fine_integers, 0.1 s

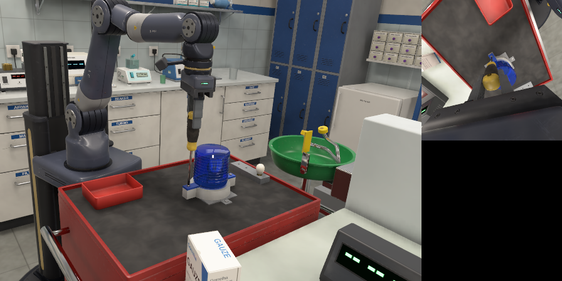R 553 -38 1106, -1 0 -100, -84 54 1, 31. Camera 1087 -727 1358, -54 78 -33, 81 59 7
55275,-3769,110603,15047,-27493,-125,3084

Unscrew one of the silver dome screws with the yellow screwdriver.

55070,-3794,110357,21426,-22846,-163,2150
